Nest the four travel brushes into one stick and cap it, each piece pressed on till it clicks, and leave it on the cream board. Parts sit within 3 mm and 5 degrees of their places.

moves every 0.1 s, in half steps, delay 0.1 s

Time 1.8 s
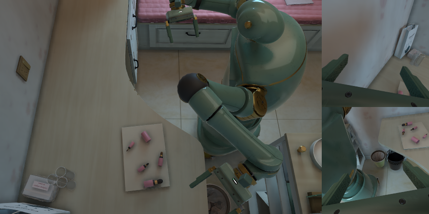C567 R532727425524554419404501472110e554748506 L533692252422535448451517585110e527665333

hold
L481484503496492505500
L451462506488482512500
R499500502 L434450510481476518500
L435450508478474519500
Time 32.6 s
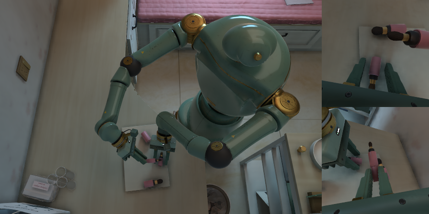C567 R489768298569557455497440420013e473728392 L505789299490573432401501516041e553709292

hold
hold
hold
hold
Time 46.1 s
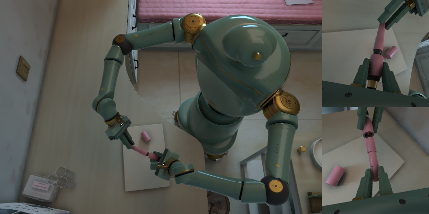C567 R473768314547565441458458420013e463725417 L497766302449574543540476588026e592705263

hold
hold
hold
L497498503
L491498505
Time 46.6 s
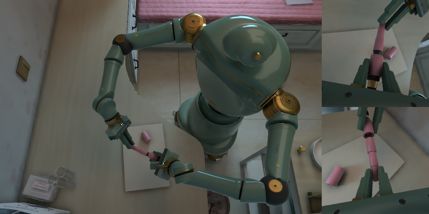C567 R474768314547565441458458420013e463725417 L496766302449574543540476589026e592705263

L490500507
L491500505
L491500505
L490500507
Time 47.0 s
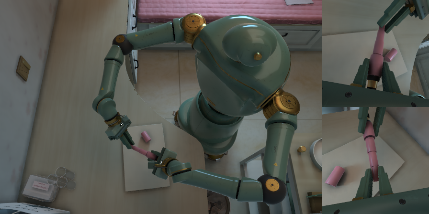C567 R473769314547566441458458420013e463725418 L494766303449574543540476589026e590705264

R502498501 L490500508
L490500508
L487500509
L486500511
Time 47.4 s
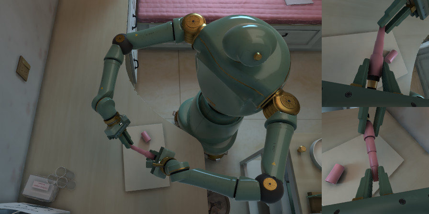C567 R472769315546566441457458420013e463725418 L493767303450575543540476589026e588706265

L486498511
L483500512
L481500513
R502498501500500500500 L502498501500500500500
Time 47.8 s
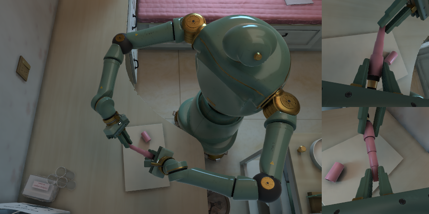C567 R471769315545567441457458420013e463725419 L491767304450575543540476589026e586706266

hold
hold
L502500501500500500500
hold
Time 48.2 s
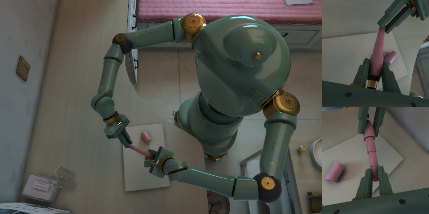C567 R471769315545566441457458420013e463725418 L492766304450575543540476588026e587706265

hold
L504498500501500503500
L507498499
L507498499500500500500
hold
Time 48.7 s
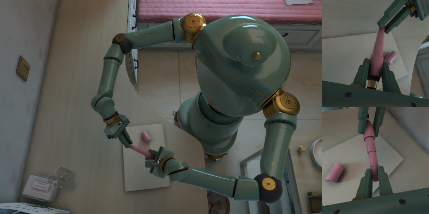C567 R472769315546566441457458420013e463725418 L492766304449574544540476588026e588706265

hold
L502498501
hold
L502498501
hold
L502498501
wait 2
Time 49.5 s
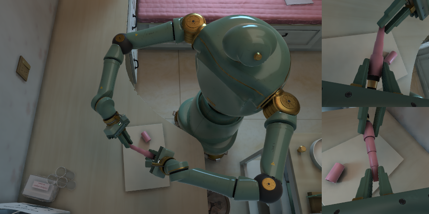C567 R471769315546566441457458420013e463725418 L492766304449574543540476588026e588706265

hold
L502498501500500500512
hold
hold
L505490498
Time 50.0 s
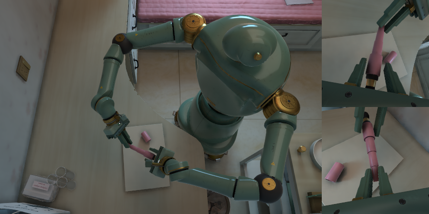C567 R471769315545567441457458420013e463725418 L492766304449574543540476588038e588706265

L513476495
L517462501499504502500
L517454512498510504500
R495500502498506504500 L509462528495518506500
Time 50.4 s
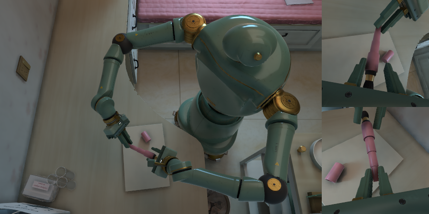C567 R471768315546566441458458420013e463725418 L495759304449574544543477587038e591703264

R486500502496514509500 L501480547494524508500
R478500505494520513500 L492504556493528510500
R470500508494526517500 L491526555494528513509
R467500509493530521500 L489542550494528513500
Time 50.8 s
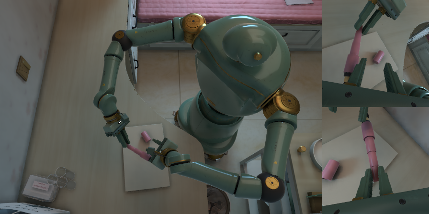C567 R466769316530568433451451428013e462724424 L494760315453573550560485578043e587705266

R466498511491530520500 L489552543494530513500
R466496511491530520500 L491556540492530512500
R466496511491530520500 L491558535492528512500
R471496511492528518500 L491552529494524513500
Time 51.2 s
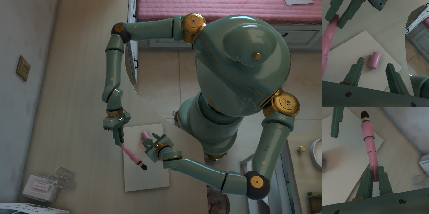C567 R459769318504566425445438443013e461721431 L491772323459572556577495563047e579714269

R476496509493524515500 L494544524495520511500
R484498506496516509500 L498528514497514507500
R492498503 L499510506
hold
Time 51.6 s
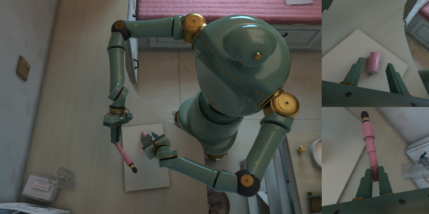C567 R455769319490563423444432452013e462721433 L490778327461571559584500555047e576720270

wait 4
L500498500
hold
L500498500
hold
hold
L499518508498500499500
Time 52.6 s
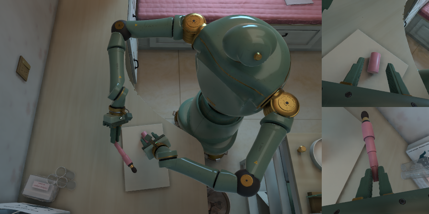C567 R455769319490563423444432452013e461721433 L490778326461571559583500555047e576720270

L493538516
L491546520
L493540516
L495528511
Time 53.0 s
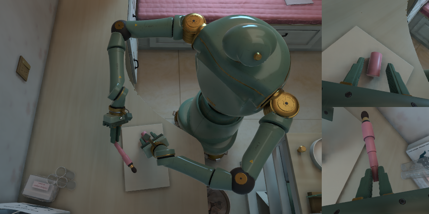C567 R455769319490563423444433452013e461721433 L488787330461571558584500555047e573725273

L498512504
R502498501 L500504500
hold
L501498503500500500460
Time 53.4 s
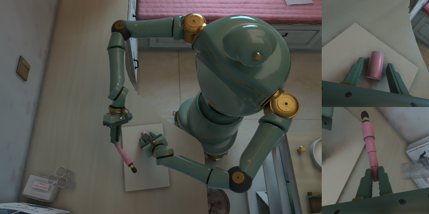C567 R455768319490563423444432452013e461721433 L487789330461571558584500555047e572726274

L501498503500500500460
L502498501500500500468
hold
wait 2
L501482492
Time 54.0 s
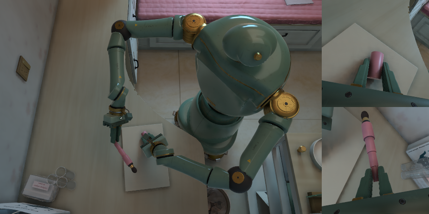C567 R455769319490563423444432452013e462721433 L488789330461571558584500555026e572726274

R500498504 L504464482501498503500e513474486
R497498521 L508448462500496504500
R496498542 L510442443501496507500
R500498568 L507444426503496508500
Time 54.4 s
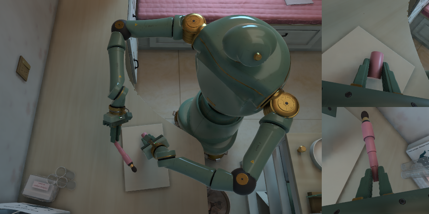C567 R454769322490563423444432452013e462721438 L489781324458570557582502557026e578720269

R511498584 L505456425504494506500
R521498590 L499468438502496505500
R528500585 L495478458500498504500
R526500569 L494490480
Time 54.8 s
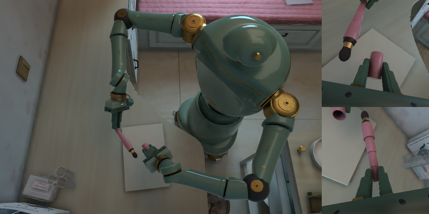C567 R457768340489563423444432453013e466720456 L489772310453567557580505559026e584719266

R524500550
R515500524 L500500500500498500500
R507500508
hold
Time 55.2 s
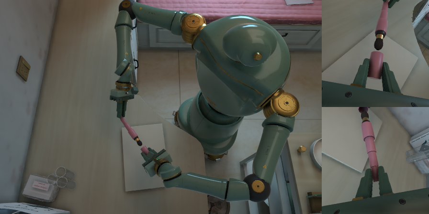C567 R460768348490563423444432452013e468720462 L489771308452567557580506560026e584719266

hold
L500498504500502500500
L498498510
L492498518
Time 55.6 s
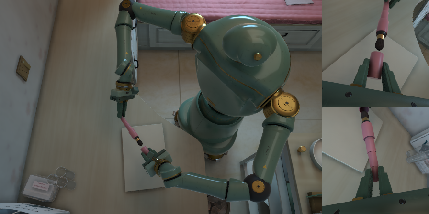C567 R460768348490563423444432452013e468720462 L488771309453567557580506560026e584719266

L486496527
L480496530
L477496531
L482496525
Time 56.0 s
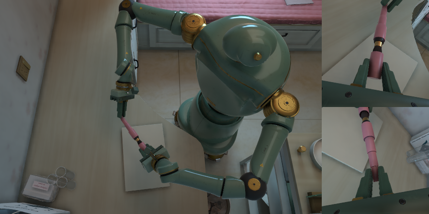C567 R460768348490563423444432452013e468720462 L485771314453567557580505559026e579719269

L490496517
L496498509
L498498504
hold
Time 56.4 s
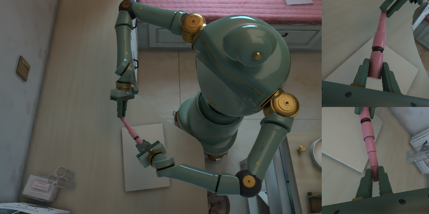C567 R460768348490563423444432452013e468720462 L482771317453567557580506560026e577719270

hold
hold
L498498504
L494500508
L493500510
